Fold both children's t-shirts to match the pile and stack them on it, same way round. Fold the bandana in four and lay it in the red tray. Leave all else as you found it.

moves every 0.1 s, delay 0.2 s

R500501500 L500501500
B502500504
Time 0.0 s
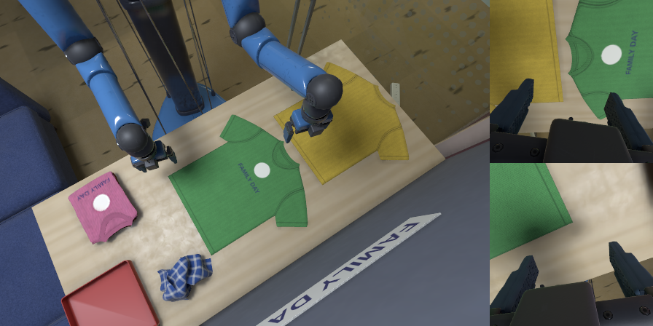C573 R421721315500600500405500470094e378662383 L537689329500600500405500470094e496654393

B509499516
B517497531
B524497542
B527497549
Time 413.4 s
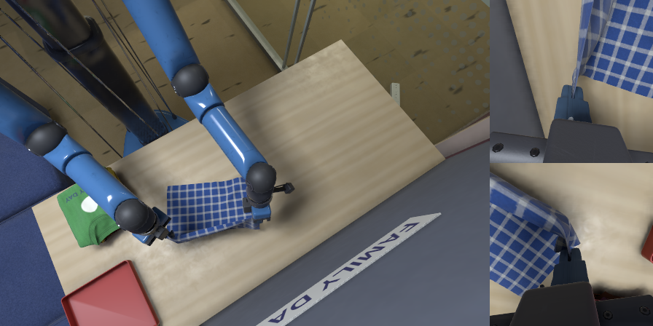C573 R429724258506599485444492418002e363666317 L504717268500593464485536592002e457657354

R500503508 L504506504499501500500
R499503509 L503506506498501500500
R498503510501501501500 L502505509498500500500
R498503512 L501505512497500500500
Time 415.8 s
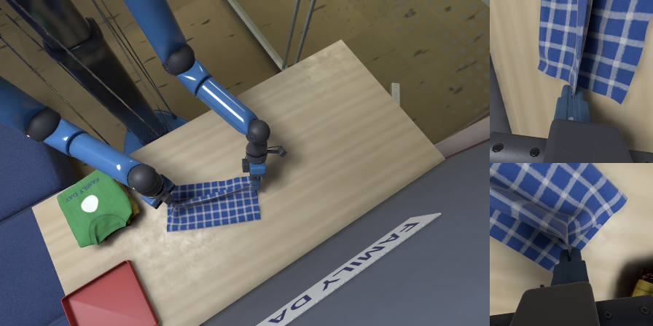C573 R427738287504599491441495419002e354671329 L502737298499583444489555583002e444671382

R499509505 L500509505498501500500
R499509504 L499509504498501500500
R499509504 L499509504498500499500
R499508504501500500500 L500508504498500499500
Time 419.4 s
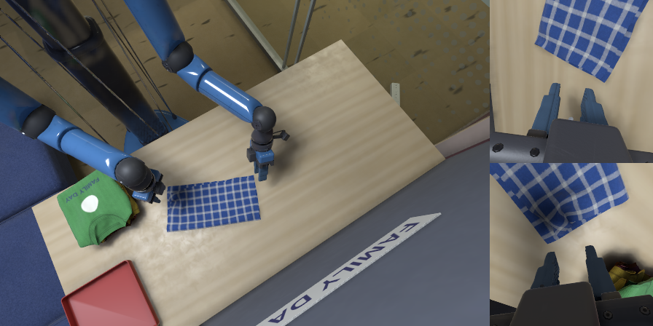C573 R421728290501600493478493403037e349672332 L507729307500587450466547582030e443671384

R506494495500482501503 L494493502502489505503
R507494494500482501500 L493494502502488505500
R508495494501481501500 L492494502502487504500
R509495494501481501500 L491495501502487505500
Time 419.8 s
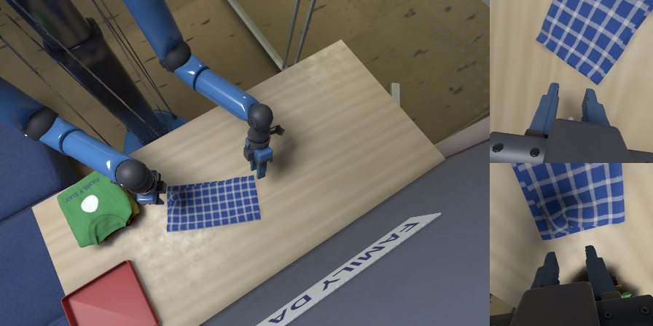C573 R423725288501600493506493400037e352672330 L504725308501589454451541577033e441672385

R509495494500481500500 L490495500502487505500
R510495494500481500500 L489495500502487504500
R511496494500481501500 L487495500502487505504
R512496493500482501500 L487495499502488505500
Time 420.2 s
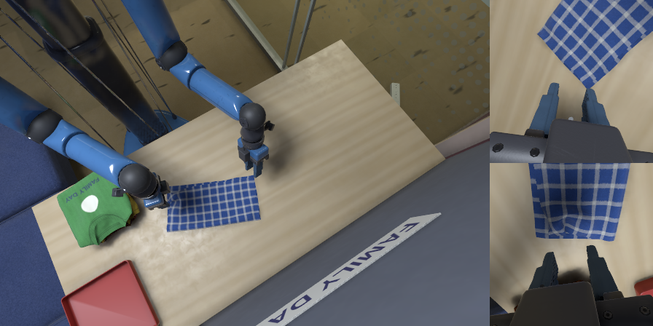C573 R427722285502600495535494407040e356670327 L500722309504590457434534567033e438672387

R513496493500482501503 L487495498502488505505
R514496493500482501500 L486496498502488505500
R514497493500482501500 L485496498502488504506
R515497493500482500500 L485496498502488504500
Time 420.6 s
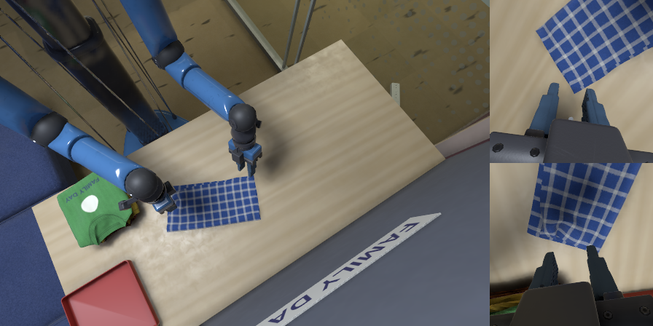C573 R433720282502600496560495420040e362668324 L494720308505592461420527554037e436673388

R515497493500482500500 L484496497502488505500
R515497493500483501500 L484497497502488505500
R516498493500484501500 L484498497502488504500
R516498493500484500500 L484498497502489504503
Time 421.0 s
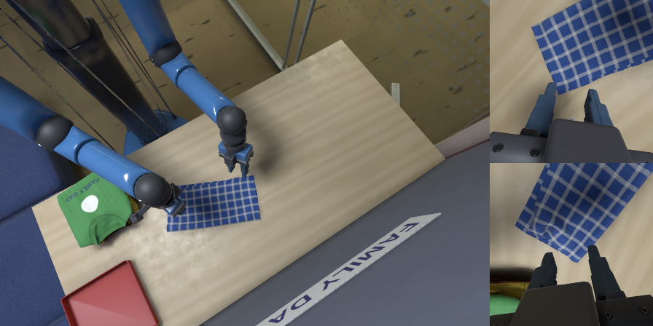C573 R439718279502600496580496440043e368666321 L487718307506594465410520538039e433673389

R516498494500484500500 L483498496501490504500
R516499494500485501500 L483498496501490504500
R517499494500485501500 L484498497502490504500
R517499494500486500500 L484499496502490504500
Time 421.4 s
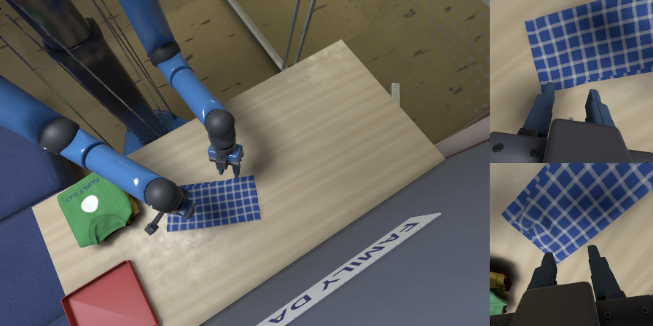C573 R447717276502600497592497461043e375662317 L480717306506595468404514523042e432673389

R516499494500487500500 L484499496501491503500
R516499494500487500500 L485499496501491503503
R516499494500487500503 L485500497501491504500
R515500495500488501500 L486500497501492503500
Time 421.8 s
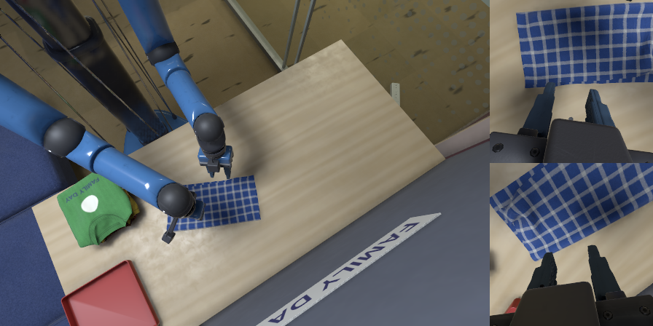C573 R454717273501600497598499482043e382657313 L473716304505596472401508508042e431673389

R514500495500489500500 L487500497502493503504
R513500495500490500500 L487500497502493503500
R513500495500491500500 L488501497501494502500
R512500496500492500500 L489501497500495502500
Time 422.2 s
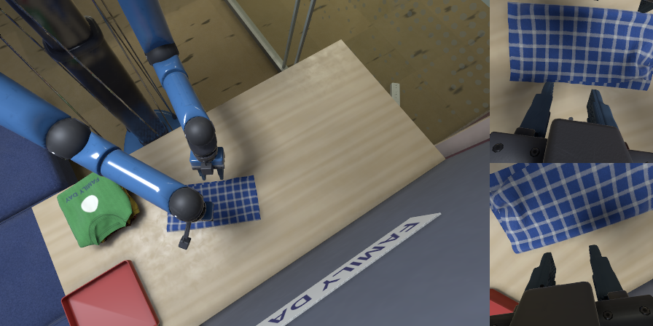C573 R461717271501600498600499500046e389650310 L467715303504597475400503496046e431673389

R511501497500493500500 L490501498500495502500
R506501499500495500500 L494500499
L498500500501499501500
R500500500
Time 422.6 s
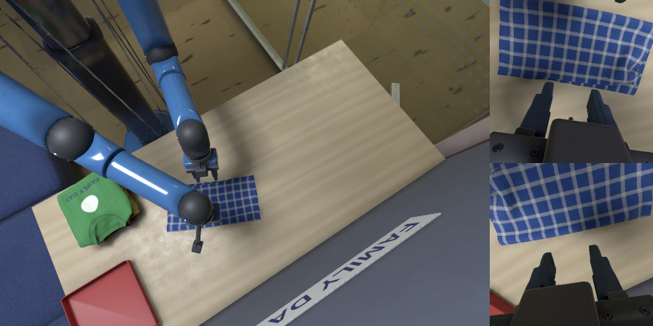C573 R466717269501600498599500512046e395644307 L462715302504597476401501488046e430673389

L500501500500500500500
R500501500 L500502500
R500505500e500504500 L500505500e500504501
R500512500e500511500 L500511500e500511500
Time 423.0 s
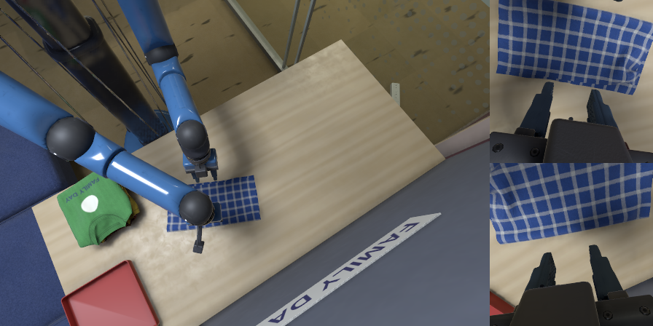C573 R466716269501600498599499513046e396643307 L462715302503597476401500487046e430673388

R500519500e500518500 L500519500e500518500
R500524500e501520500 L500525500e500521501
R500527500e502519499 L500527500e499521501
R500524500e501519500 L500523500e500520501
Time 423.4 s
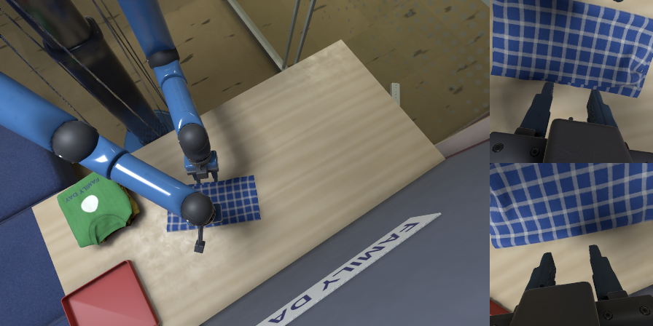C573 R466723269501600498599499513046e396647307 L462722302503597476401500487046e430677388

R500520500e500520500 L500519500e500520500
R500519500e500520500 L500520500e500520500
R499520500e500520500 L499521500e500520500
R500520500e500520500 L499520500e500520500
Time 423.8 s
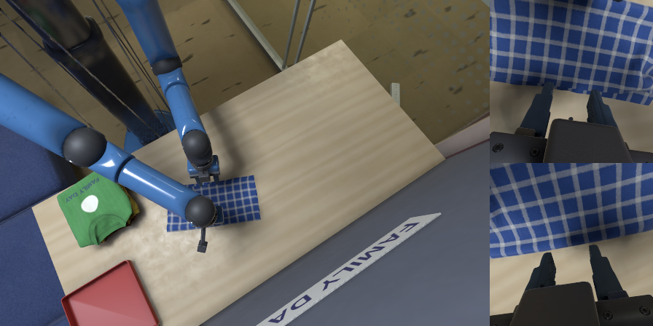C573 R466733269501600498599499513046e396656307 L462732301503597476401500487046e430686389

R500521500e500520500 L500520500e500520500
R500518500e500521501 L500518500e500520500
R500512500e498520501 L500512500e500518499
hold
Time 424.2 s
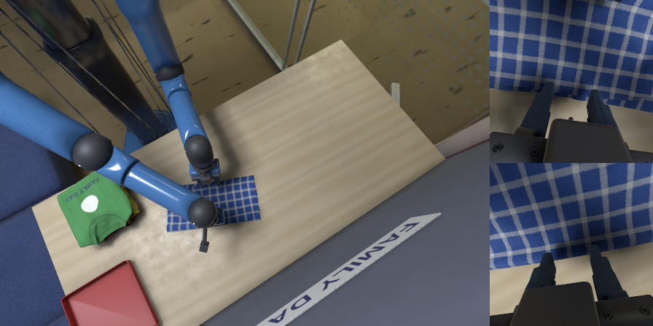C573 R466742269501600498599499513046e396665307 L462741301503597476401500487046e430695389

hold
hold
hold
hold
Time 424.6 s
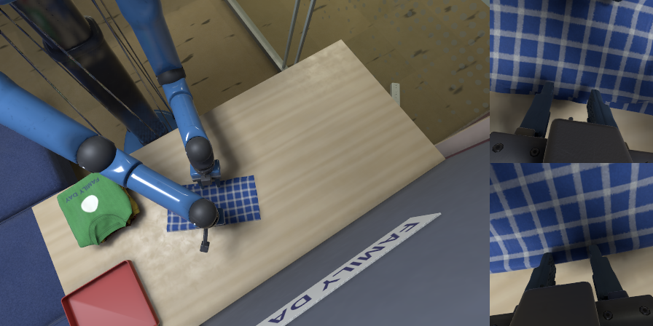C573 R466743269501600498599499513046e396670307 L462742301503597476401500487046e430700388

R500502499 L500503501
R500504498 L500505501499500500500
R500505498499500500500 L500506501
R500506498 L499507502498500500500
R500506498 L499507502
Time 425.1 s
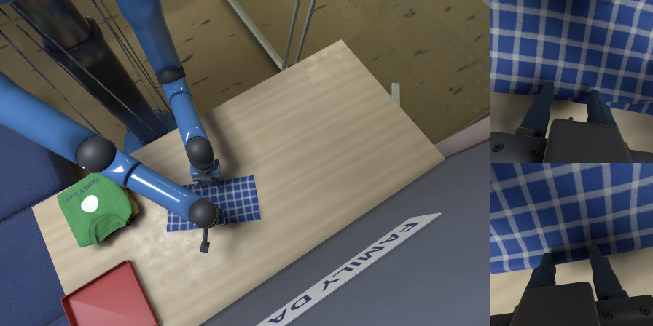C573 R466744268501600498599499513046e396669306 L462743302503597476401500487046e430700389

R500506497 L500507502499500500500
R500505497499500501500 L500506501499500500500
R501504498 L500505501499500500500
hold
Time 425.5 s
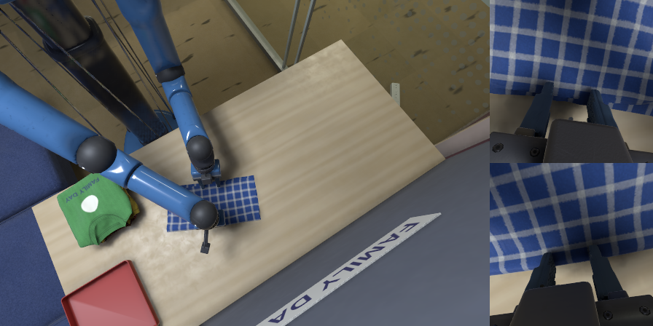C573 R466746267501600497599500513046e397668306 L462746302503596474401500487046e429700391

R500502500
hold
hold
hold
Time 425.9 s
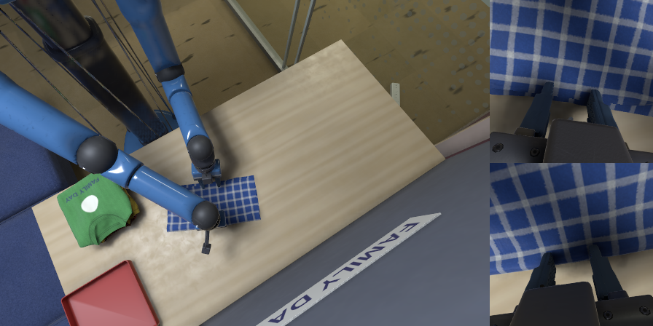C573 R466747267500600496599501513046e398666305 L462747303503596473401500487046e429700392

R500502500 L500502499
R500504500 L500503499
R500505500 L500502499
R499505500 L500502499
R499505500 L500503499
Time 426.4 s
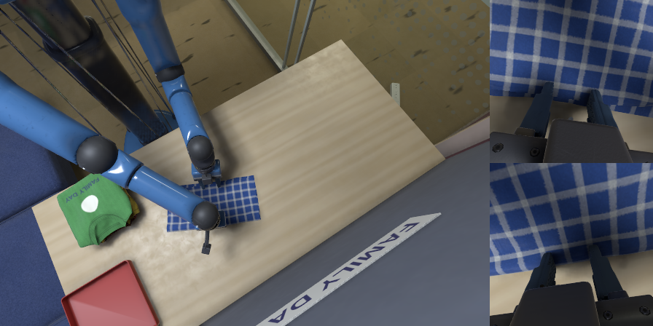C573 R466748267500600496599500513046e399666305 L462747302503596473401500487046e429700391

hold
L500504499
R499506500500500500500
R499505500
R499505500500500500493 L500504500500500500493
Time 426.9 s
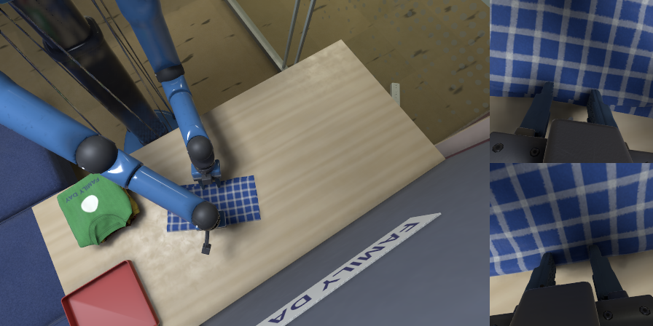C573 R466748267500600497599500513046e399665305 L462747302503596473401500487046e429700391

hold
hold
R499506500500500500504 L500505500500500500504
hold
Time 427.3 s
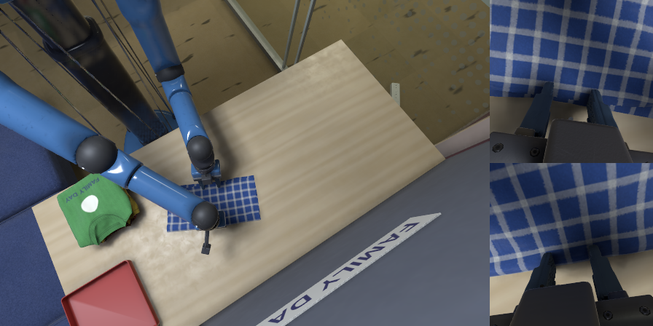C573 R466748267501600497599500513046e399666305 L462747302504596472401500487046e429700391

R500505500
R500505500500500501496 L501504500501500500496
hold
L500505500500500500495
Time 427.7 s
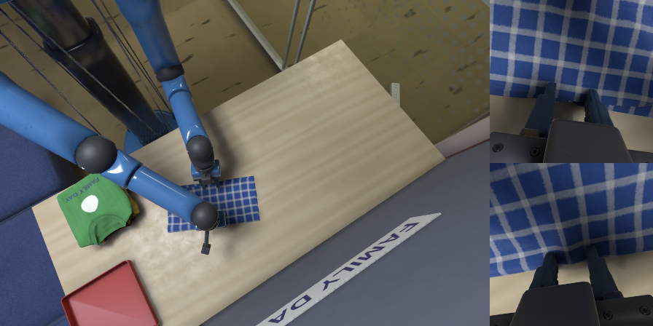C573 R466748267501600497599500513040e399665305 L462747302504596472401500487040e429700391

hold
R499506500500500500494 L500504500500500500495
hold
R498506500500500500495 L501504500501500500495
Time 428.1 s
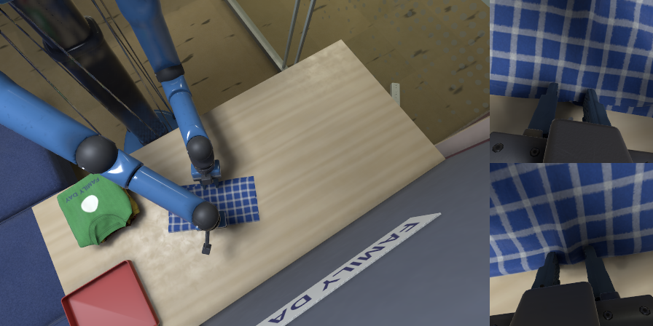C573 R466748267500600497599500513035e399665304 L462747302504596472401500487035e429700391

hold
R499506500500500501495 L501504500500500500495
hold
R499506501500500500494 L501504501500500500494
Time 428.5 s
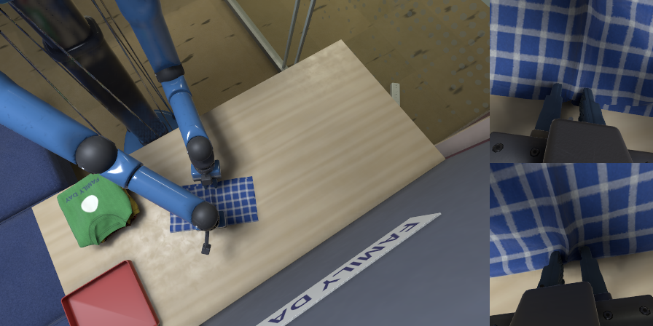C573 R466748267501600497599500513025e399665305 L462747302503596473401500488026e429700391

hold
R498505500500500500495 L500505500501500500496
hold
R499506500499500501495 L501504500500500500494
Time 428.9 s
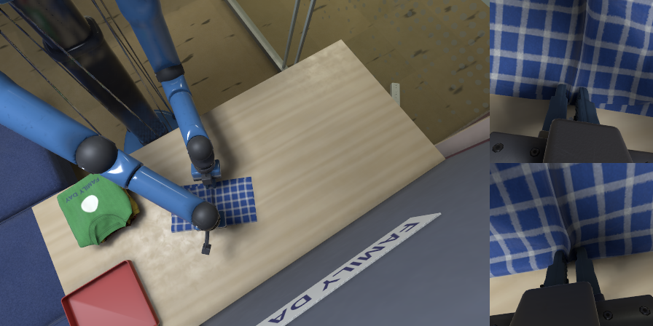C573 R466748267501600497599500513015e399665304 L462747302503596472401500488015e429700391

R499506500500500501495 L501504501500500500494
R500506501500500500500
hold
R499505500 L500504500
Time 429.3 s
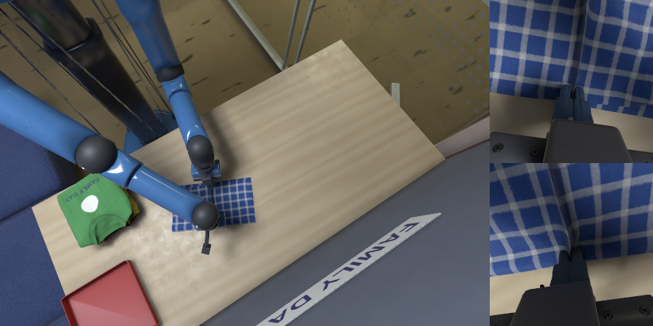C573 R466748267500600497599500513003e399665304 L462747302504596472401500488005e429700391

L500505500501500500490
hold
hold
hold
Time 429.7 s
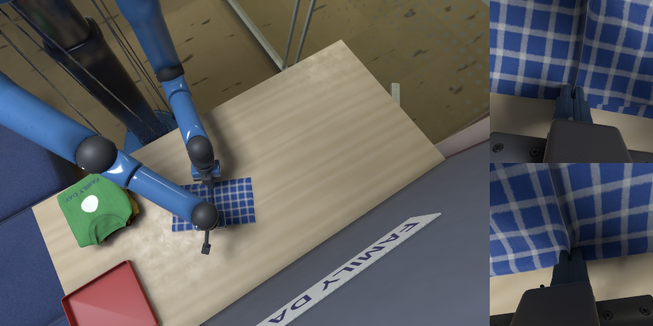C573 R466748267501600496599500513003e399666305 L462747302504596472401500488004e429700391

hold
hold
hold
hold
R500506501
hold
hold
R500505500
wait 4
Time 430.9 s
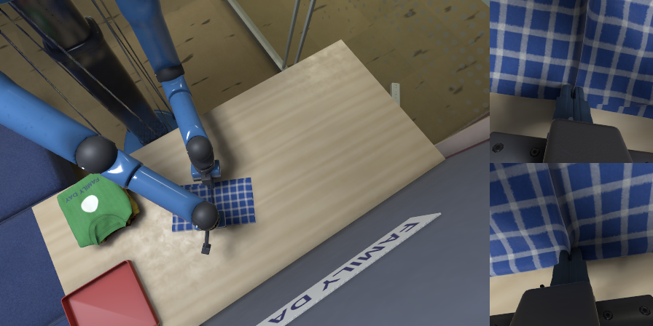C573 R466748267500600496599500513003e399665305 L462747302504596472401500488004e429700391

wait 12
R500506500
hold
R499505501
hold
R500505500
hold
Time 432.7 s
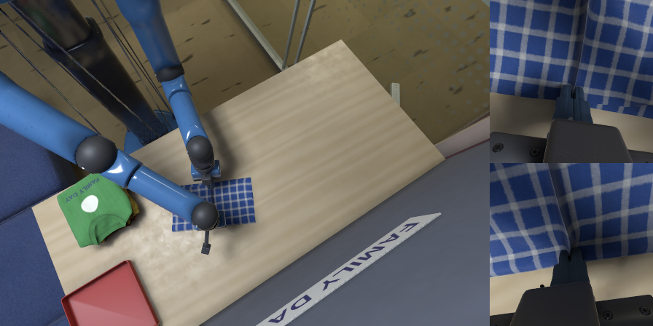C573 R466748267501600496599500513003e399666305 L462747302504596472401500488004e429700391

R500506500
hold
hold
hold
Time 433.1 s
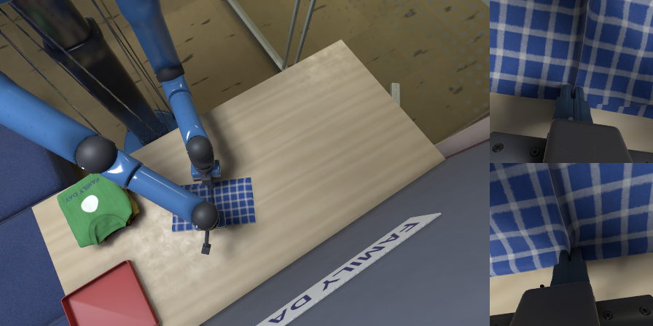C573 R466748267500600496599500513003e399665305 L462747302504596472401500488004e429700391

hold
L500506500
R500505500
L500505500
R500506500
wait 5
R500505500
hold
hold
R500503500 L500502500
R500500500 L500499500
R500497500 L500496500
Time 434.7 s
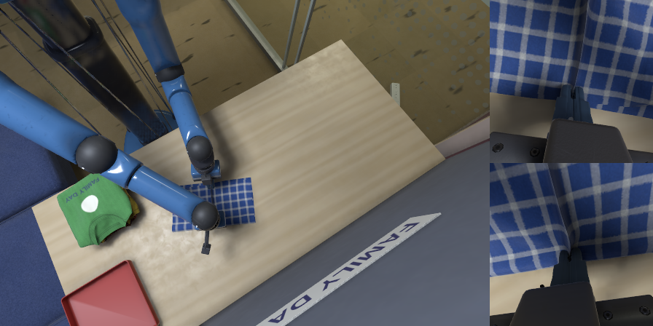C573 R466748267500600496599500513003e399665305 L462747302504596472401500488004e429700391

R499494501 L500494500
R499493501 L500493501
R499492501 L500492501
R500491500 L500492500
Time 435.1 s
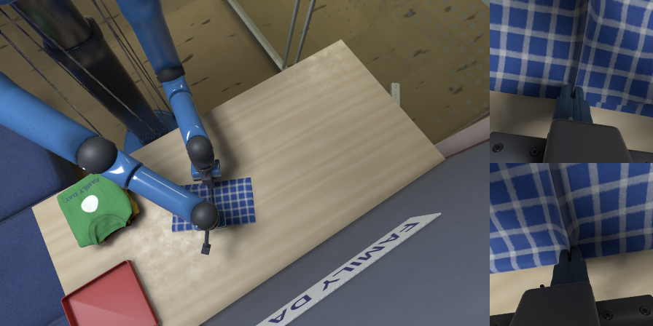C573 R466746267500600496599500513003e398667305 L462745302504596473401500488004e429700391

R500492500 L500492500
R500492500 L500491500
R500491500 L500491500
R500490500 L500491500
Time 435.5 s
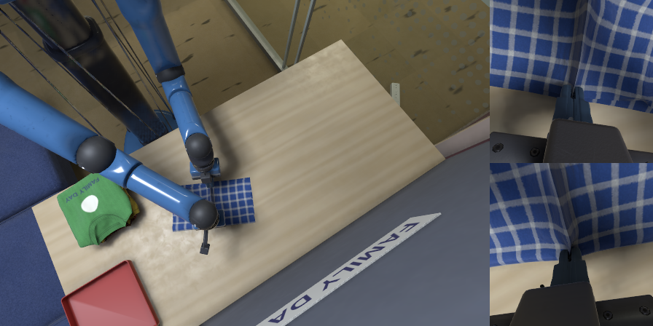C573 R466742267500600496599500513003e396669306 L462741302504596473401500488004e429700391

R500490500 L500490500
R499490500 L500489500
R500490500 L500489500
R500489500 L500489500
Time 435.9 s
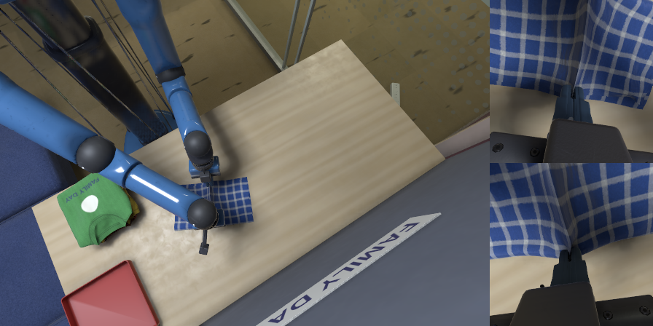C573 R466737267500600496599500513003e396670306 L462736302504596473401500488004e430700389

R500488500 L500489500
R500488500 L500488500
R500488500 L499488500
R500488500 L499488501500500499500
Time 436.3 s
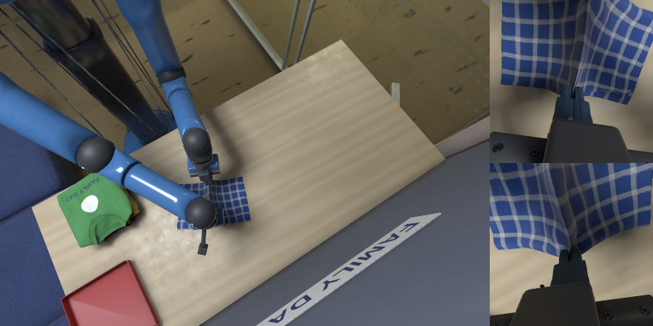C573 R466732267500600496599500513003e395670307 L462731302504596473401500488004e430700388

R500488500500500499500 L500488500
R500488500 L500488500
R499488500 L500488500
R500487500 L500487500
